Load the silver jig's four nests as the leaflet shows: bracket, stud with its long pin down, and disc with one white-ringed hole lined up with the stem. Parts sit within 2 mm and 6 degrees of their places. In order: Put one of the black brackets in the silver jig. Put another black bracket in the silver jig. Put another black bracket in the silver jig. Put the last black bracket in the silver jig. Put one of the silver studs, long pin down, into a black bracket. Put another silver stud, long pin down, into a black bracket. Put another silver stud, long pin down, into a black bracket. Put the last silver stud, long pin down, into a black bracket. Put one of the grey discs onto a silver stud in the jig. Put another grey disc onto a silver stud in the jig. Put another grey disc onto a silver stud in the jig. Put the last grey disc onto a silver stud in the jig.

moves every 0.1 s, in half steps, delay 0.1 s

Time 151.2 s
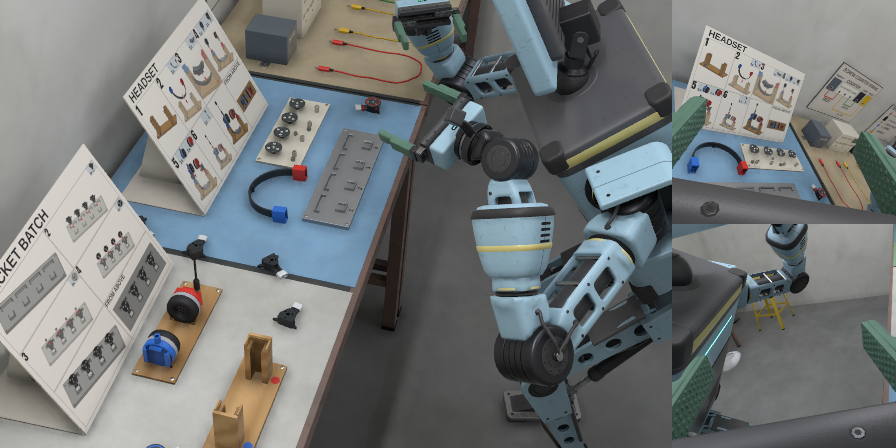C541 R554765693519507402402508481110e580828756 L533742599427508568562464570110e585798515

hold
Re512490519
Re529474544
Re539462558
Re543454560
Re542450557
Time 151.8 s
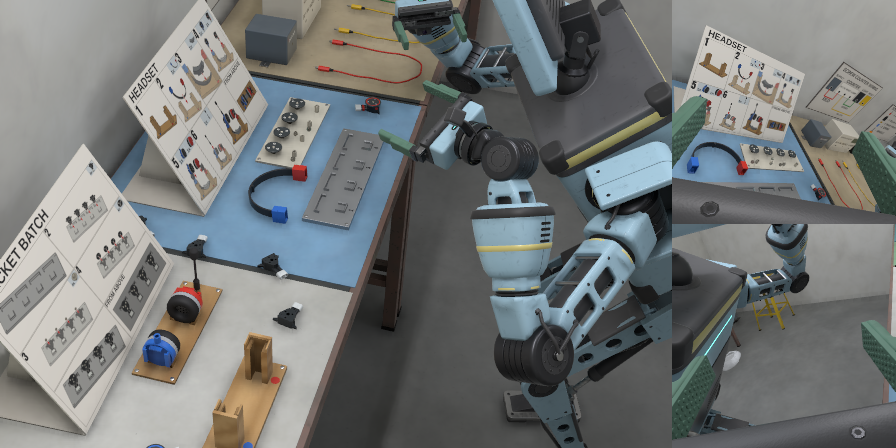C541 R554765693519507402402508481110e588821767 L533742599427508568562464570110e585798515

Re540446553
Re537442547
R500498500e536440541
Re533436537
Re533434535
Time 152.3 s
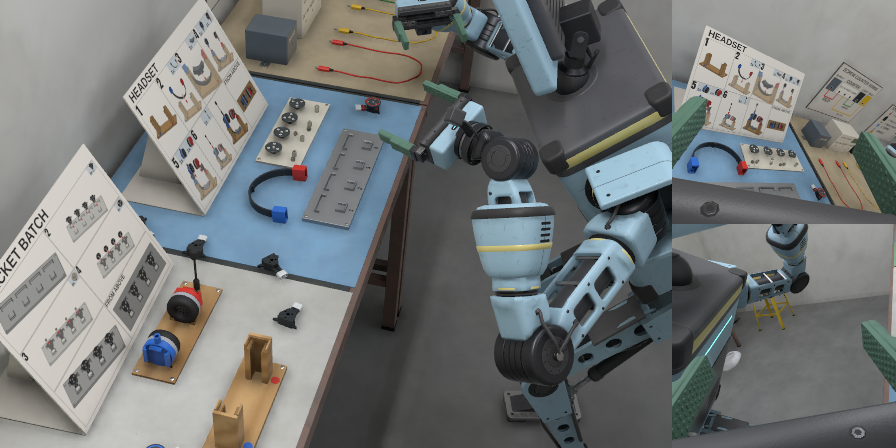C541 R554765693519507402402508481110e598805780 L533742599427508568562464570110e585798515

Re530434528
Re527430524
R501500498e523430519
Re524432515
Re520444510
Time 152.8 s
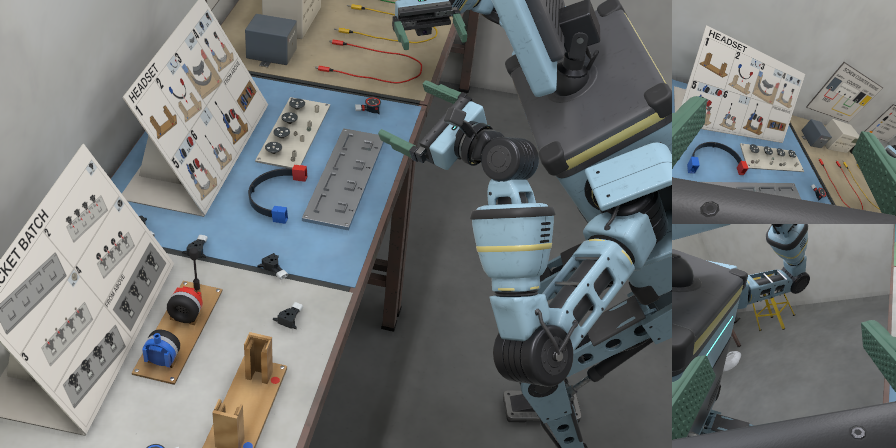C541 R555765693519507402402508481110e605787786 L533742599427508568562464570110e585798515

Re510470504
hold
R497500501
hold
hold
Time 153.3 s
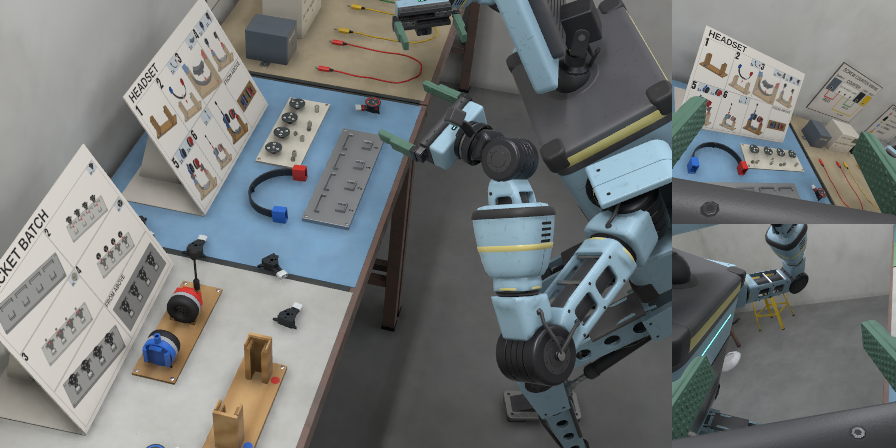C541 R554765693519507402402508481110e606784786 L533742599427508568562464570110e586798514

hold
B502503500
B504506500
B506510500
B508513500
B510517500
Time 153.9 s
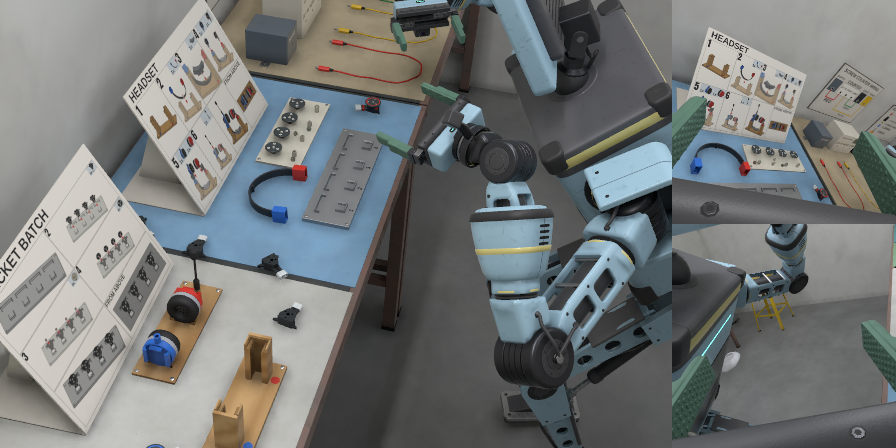C541 R553765690519507402402508481110e604784782 L531742596427508568562464570110e583798510

B512520500
B514523500
B516526500
B518528500
B519530499
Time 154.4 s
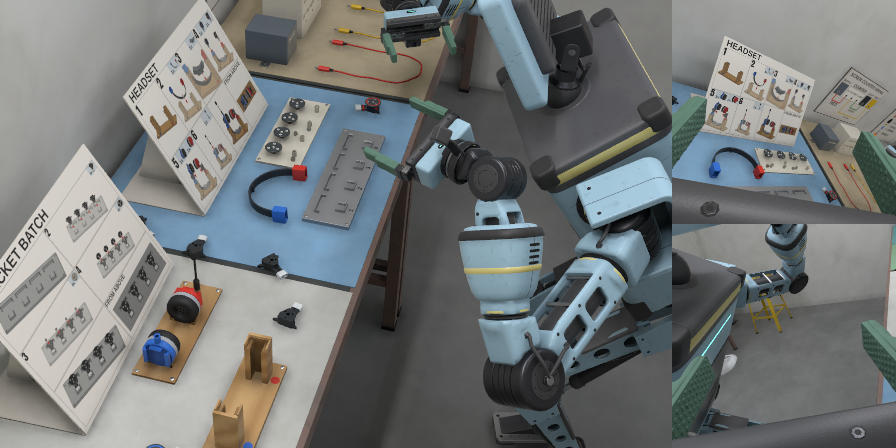C541 R546765677519507402402508481110e597784769 L525742583427508568562464570110e577798497

B521533499
B522535500
B522536500
B523537500
B524539500
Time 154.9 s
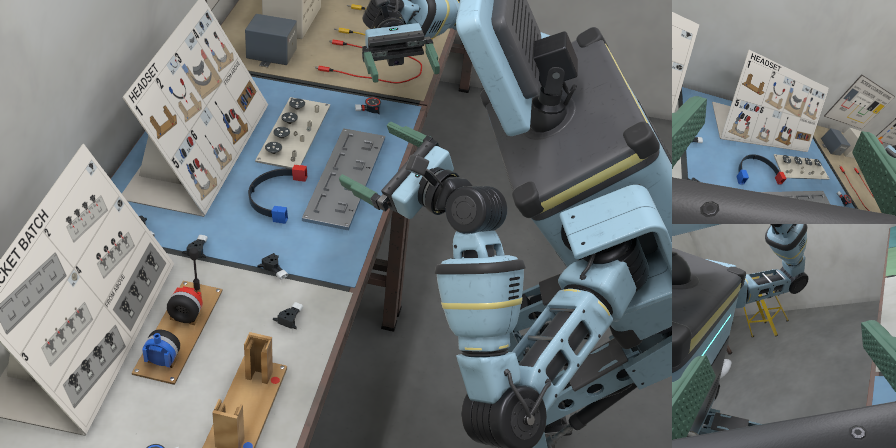C541 R536765658519507402402508482110e587784749 L515743564427508568562464570110e566798477

B524539500
B524539500
B524539500
B524539499
B524538499
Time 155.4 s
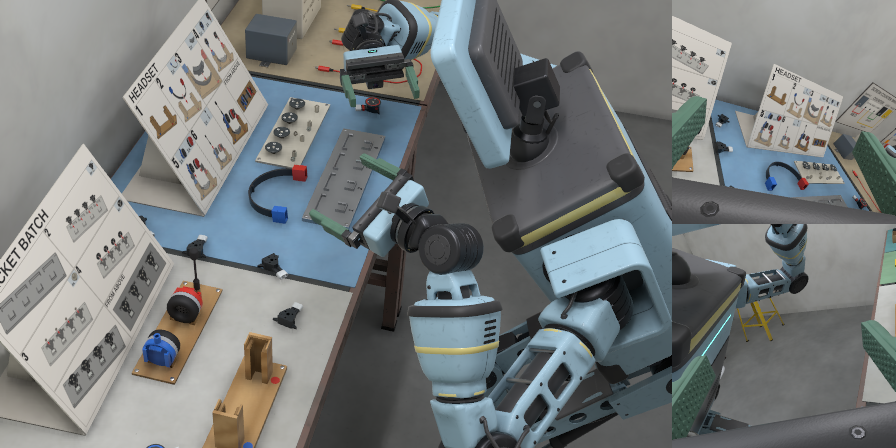C541 R525765636519507402402508482110e576784727 L503742542427508568562464570110e555798455

B523537500
B522535500
B521533500
B520532500
B518529500
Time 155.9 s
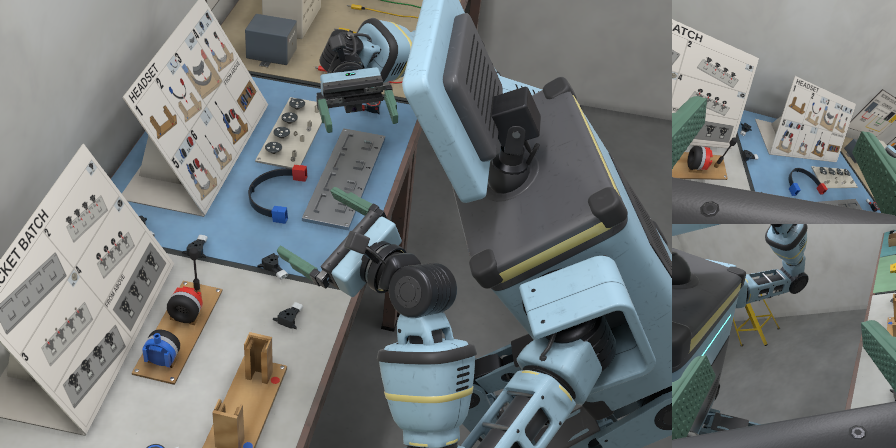C541 R514765614519507402402508482110e566784707 L492743520427508568562464570110e545798435

B516527500
B515524500
B513521500
B511518500
B509515500
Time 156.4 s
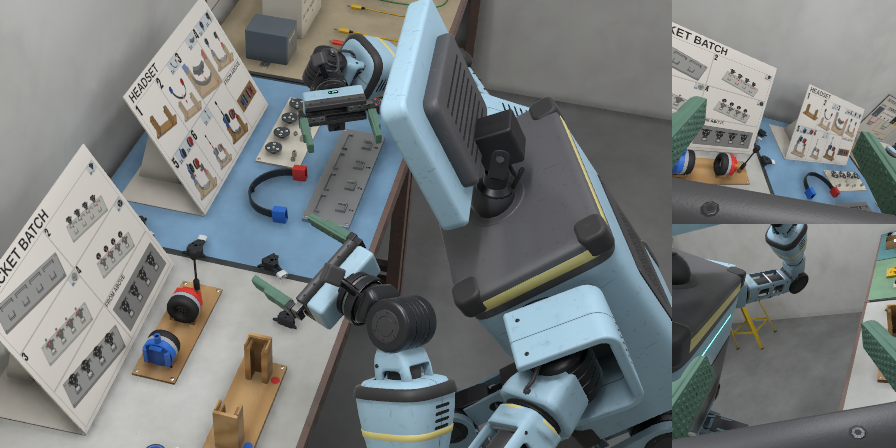C541 R507765601519507402402508482110e559784694 L485743507427508568562464570110e538798422

B507511500
B505508500
hold
hold
hold
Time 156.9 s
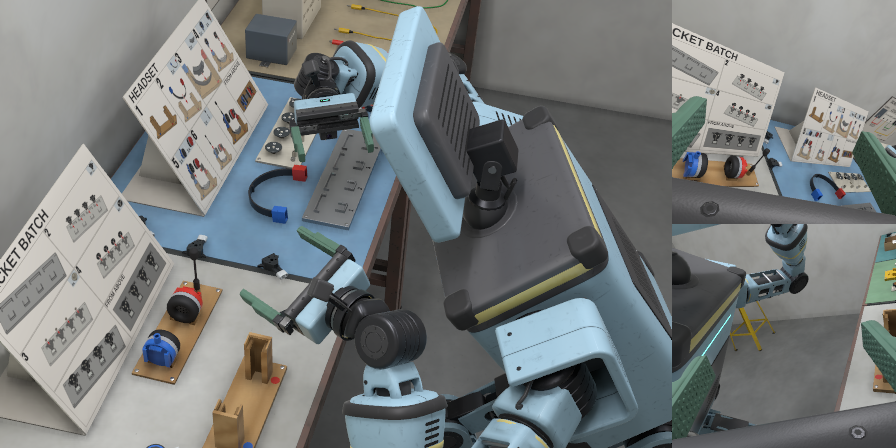C541 R505765597519507402402508482110e558784690 L483743503427508568562464570110e536798418

hold
hold
hold
hold
hold
R487512501506502501460
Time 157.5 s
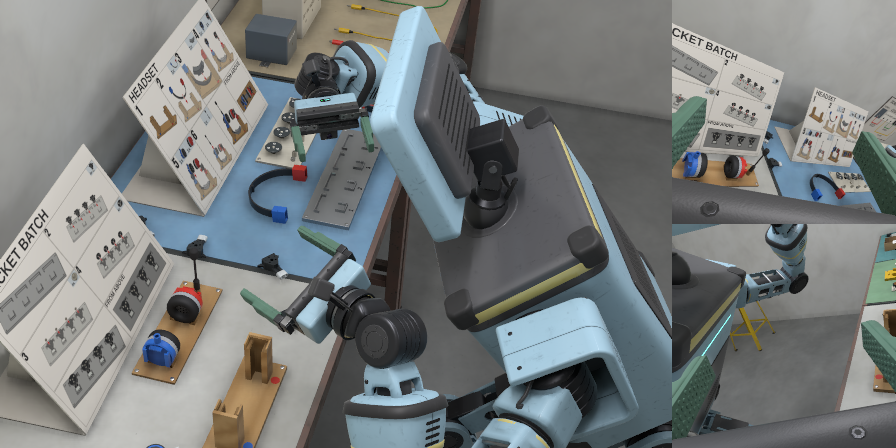C541 R505765597519507402402508482110e558784690 L484742503427508568562464570110e536798418

R471528505515504502460
R446550511527508505460
R422572515538512507460
R409584516544514509470
R406590519548516506500
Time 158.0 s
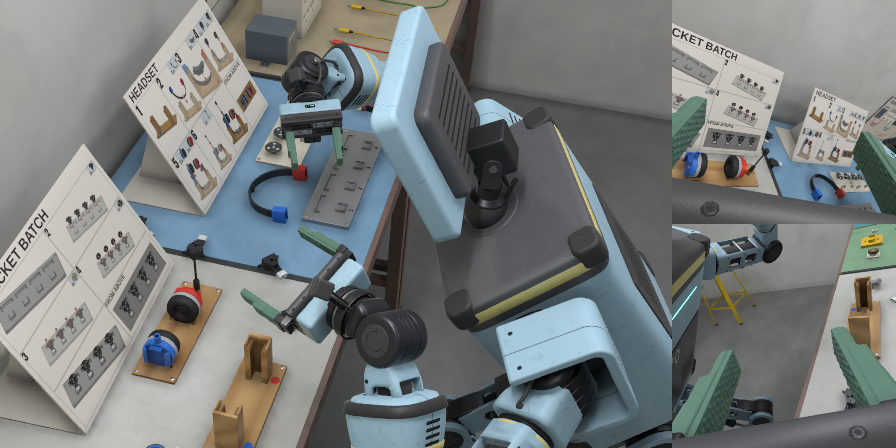C541 R490780600510534406401506491047e546792686 L484742503427508568562464570110e536798418

R404592522551516506500
R404590522552516504500
R405588523550516503500
R404590525551516501500
R406588526549516500500
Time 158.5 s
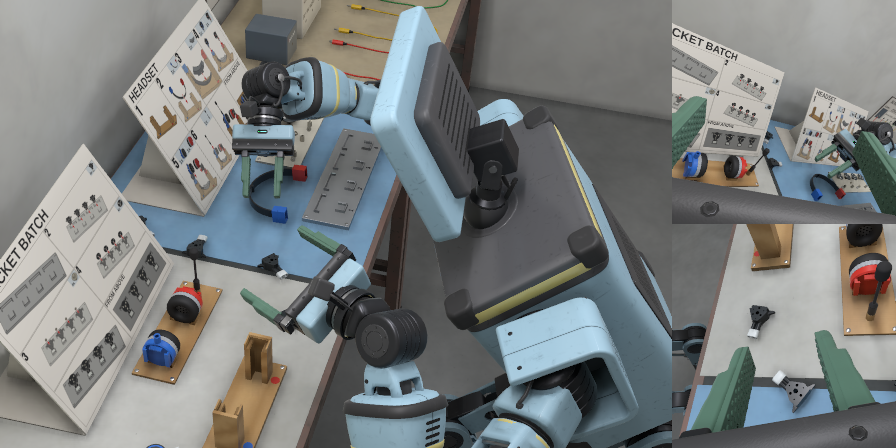C541 R466802605498569428400504506046e528796676 L484742503427508568562464570110e536798418

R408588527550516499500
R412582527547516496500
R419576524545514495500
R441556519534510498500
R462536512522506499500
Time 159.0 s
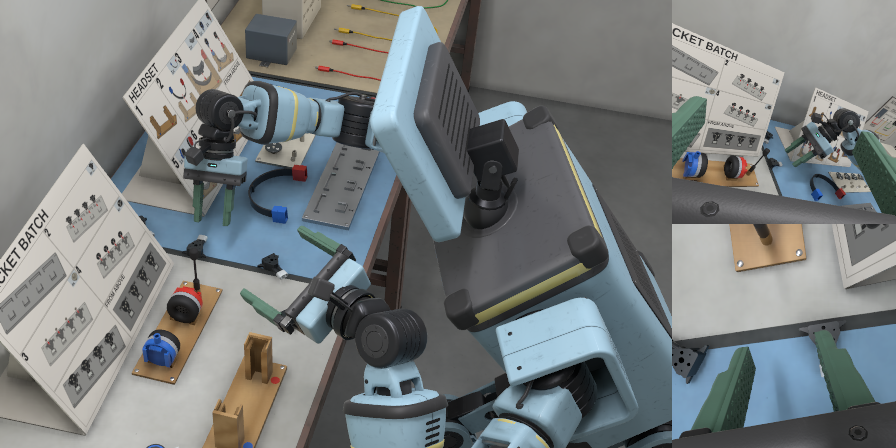C541 R443823612494593463402501520046e513795662 L483742503427508568562464570110e536798418

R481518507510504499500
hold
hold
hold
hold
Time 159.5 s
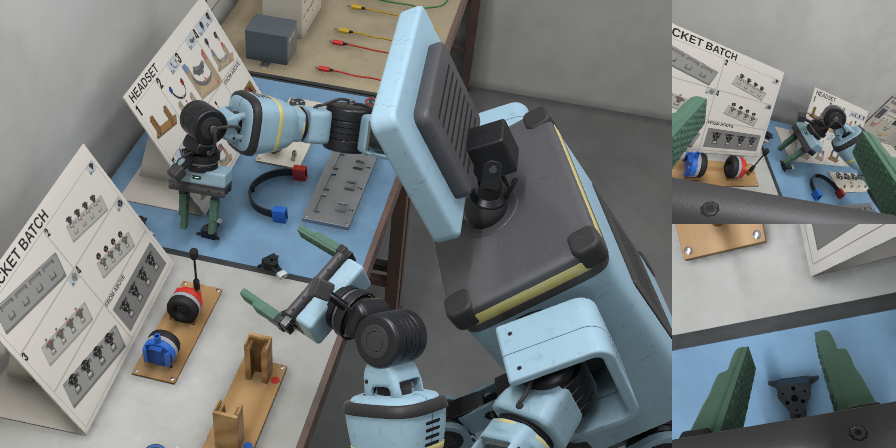C541 R439826613493595470403500522046e511795660 L484742503427508568562464570110e536798418

hold
hold
R507500516
R514502537500504500500
R522504566500506500500
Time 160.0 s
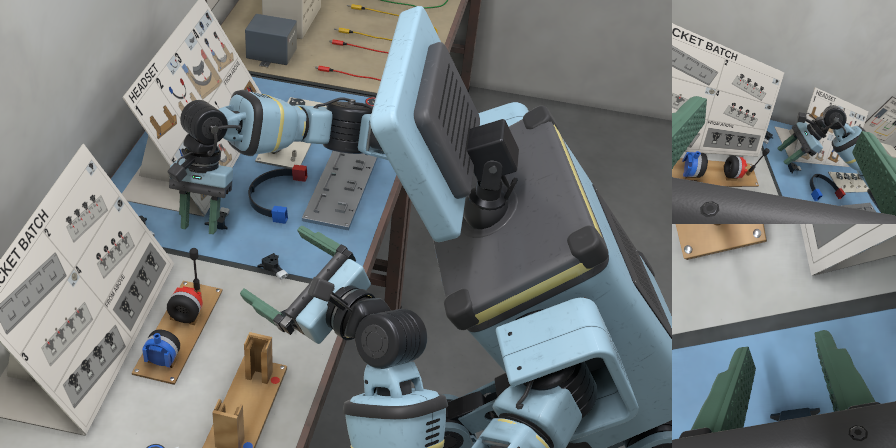C541 R440826615493595470403500523046e513795662 L483743503427508568562464570110e536798418

R528504584500508500500
R526502575500508500500
R519500549
R508502524500502500500
hold
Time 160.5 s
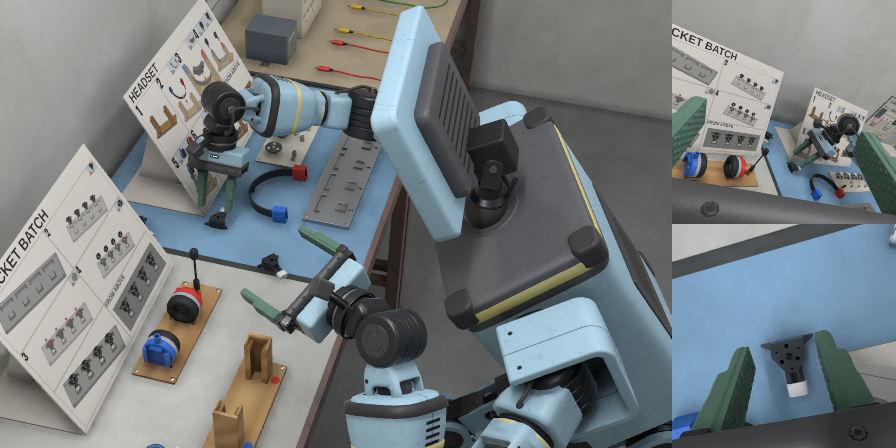C541 R446827632491595470404500528046e522795672 L484742503427508568562464570110e536798418

hold
hold
R502510504500498500500
R503522507
R500536500500498500500
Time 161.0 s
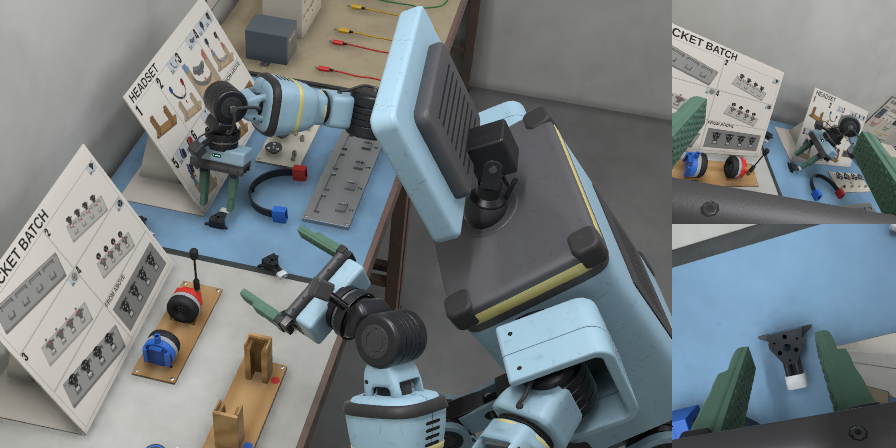C541 R446830633491595470404500528046e523795672 L484742503427508568562464570110e536798418

R498544492500498500500
R496538491
R499524494
R499510497
hold
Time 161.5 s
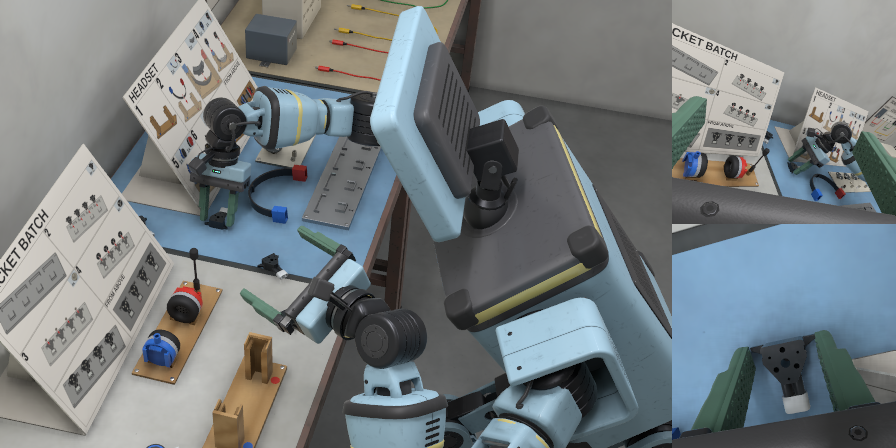C541 R446837631491595470404500527046e523798671 L484742503427508568562464570110e536798418

hold
R500500500500500500460
R500500500500500500460
R500500500500500500460
R500500500500500500468
hold
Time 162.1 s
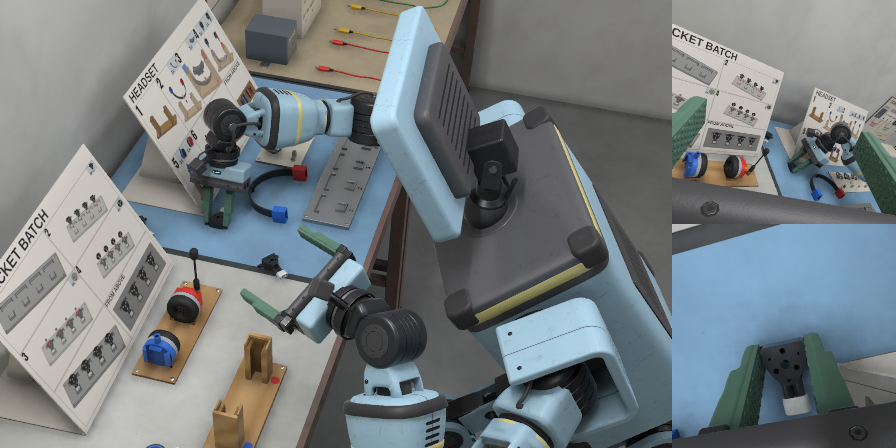C541 R446837631491595470404500527030e523798671 L484742503427508568562464570110e536798418

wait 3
R500482500
R503462502500502500500
R522442518500516500500
R543438537500532500500
R562458555500548500500
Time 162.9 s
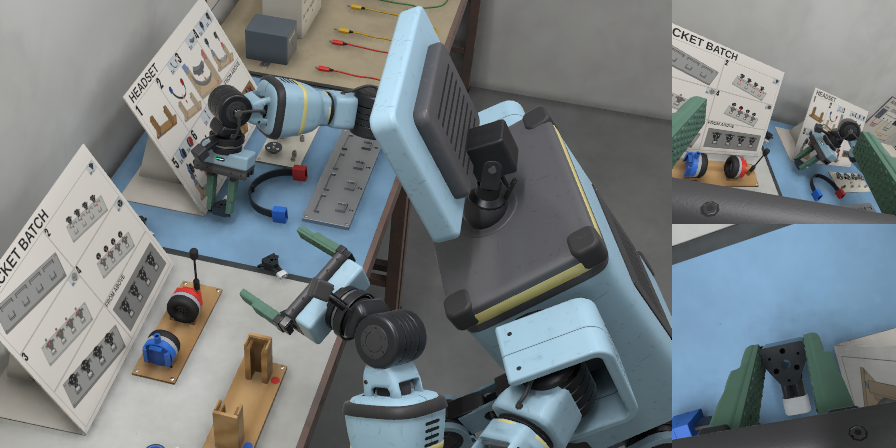C541 R451827635487595472408499538030e528794676 L483742503427508568562464570110e536798418

R575486566500558500500
R581500570500562500500
R585500572498564499500
R585498572498564499500
R582500573499562497500
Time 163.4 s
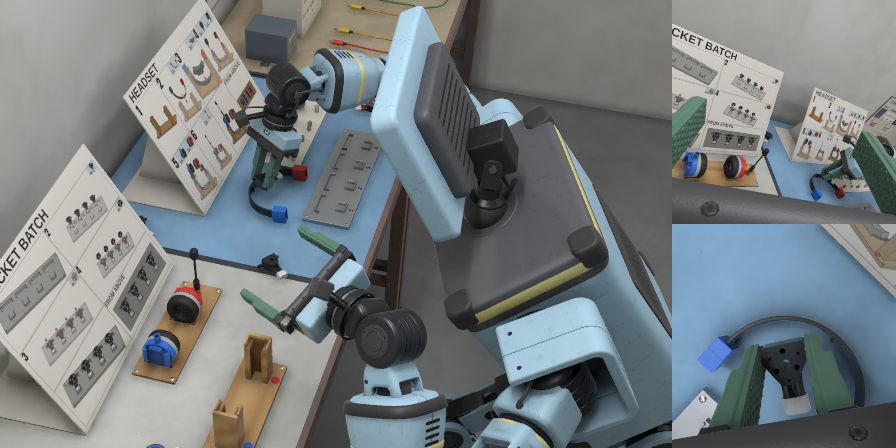C541 R472825654474595483443499582030e559778691 L484742503427507568562464570110e536798418

R584500574501562498500e611414508
R585500575501564498500
R586500573500564500500
R586502573499562497500
R581506570499556497500
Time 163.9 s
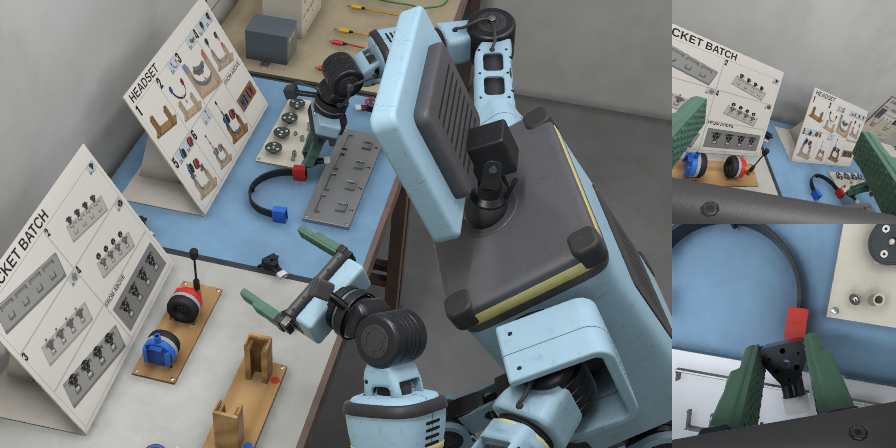C541 R495825674469595500499500600030e586757689 L484742503427507568562464570110e536798418

R578510568500550500500
R559516549500532500500
R536520530501516498500e524492492
R516516512
R504506505
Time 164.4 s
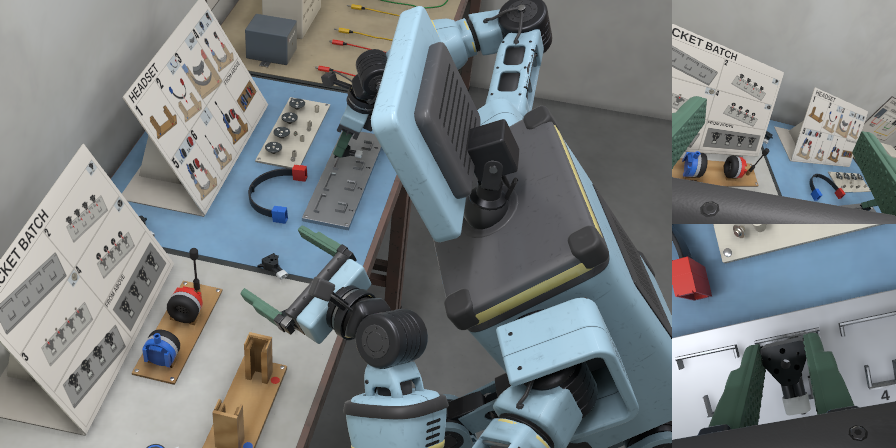C541 R508829685471595508525500597030e597750684 L484742503427508568562464570110e536798418

hold
hold
R499512497499500502500
R499524497
R501524498
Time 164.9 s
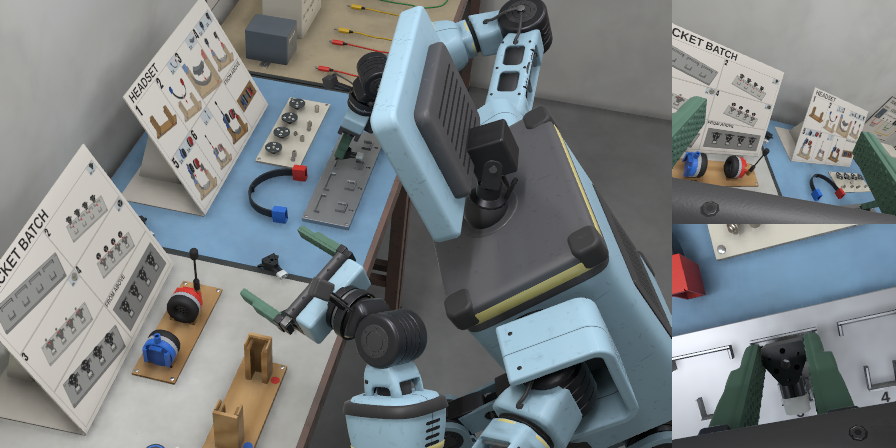C541 R508832685471595508525500597030e596750685 L484742503427508568562464570110e536798418

R501518498498500499500
R501514498
R500510500
hold
hold
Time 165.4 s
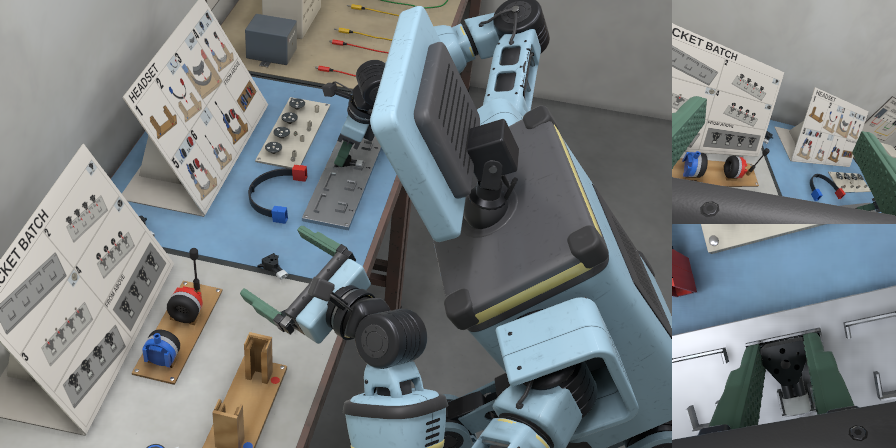C541 R509835685471595507525501597030e595751685 L484742503427508568562464570110e536798418

hold
R500500500500500500510
R500500500500500500509
hold
hold
hold
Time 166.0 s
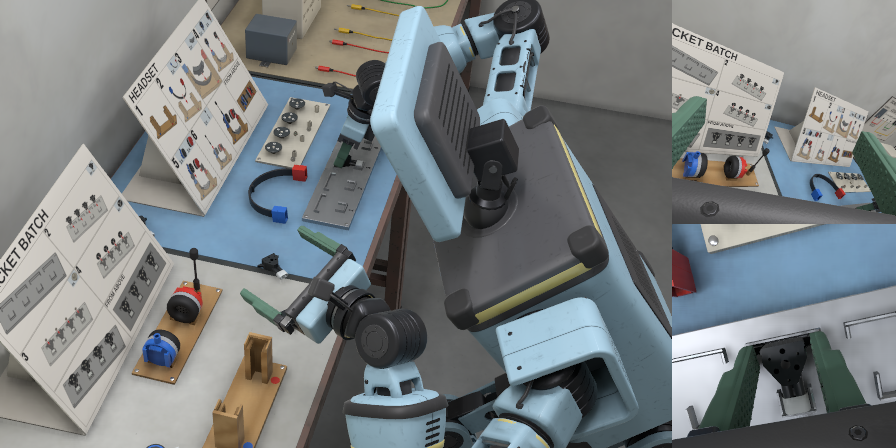C541 R509835685471595507525501597039e595751685 L484742503427508568562464570110e536798418

hold
R500480500
R495462497
R469452474500504500500
R440456446500506500500
R420472428500508500500e423546529
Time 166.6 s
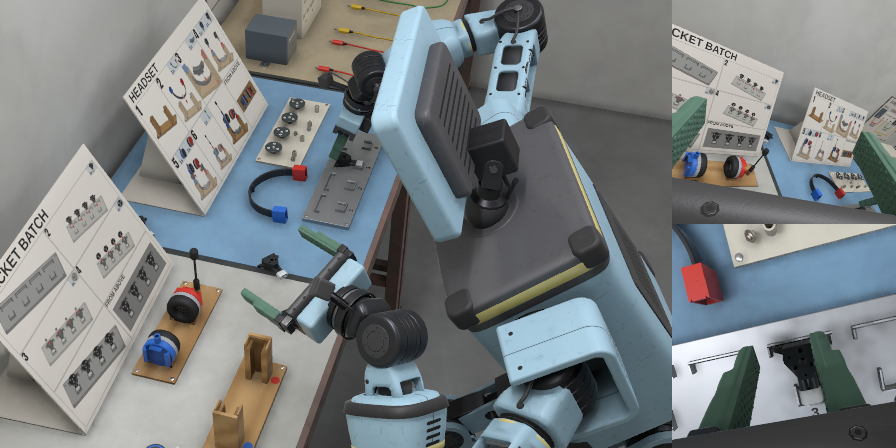C541 R502826679471595508527501596039e591751686 L484742503427507568562464570110e536798418

R410486422502508501503e402572533
R405492419501508503500e383592525
R406494420499510502500e374612513
R407494418500510500500e364624495
R411494420502508501500e363620471
